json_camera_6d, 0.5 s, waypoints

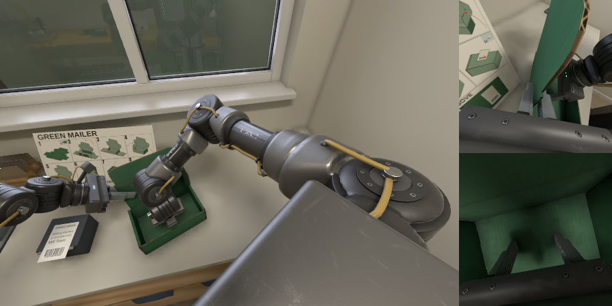R -226 242 721, -19 44 88, 85 -38 37, 69. L -329 132 629, 68 13 72, 54 58 -61, 9. Base. Camera 1469, 0 -70 -71
{"right": {"position": [-0.226, 0.242, 0.721], "rotation": [-0.498, -0.811, 0.305, 0.846, -0.379, 0.374], "gripper": 0.069}, "left": {"position": [-0.329, 0.132, 0.629], "rotation": [0.501, -0.804, -0.320, 0.538, 0.579, -0.612], "gripper": 0.009}, "base": [0.000, 0.000, 0.000]}

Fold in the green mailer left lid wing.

{"right": {"position": [-0.226, 0.248, 0.728], "rotation": [-0.503, -0.805, 0.313, 0.844, -0.381, 0.376], "gripper": 0.069}, "left": {"position": [-0.332, 0.130, 0.633], "rotation": [0.496, -0.807, -0.322, 0.537, 0.576, -0.617], "gripper": 0.038}, "base": [0.000, 0.000, 0.000]}
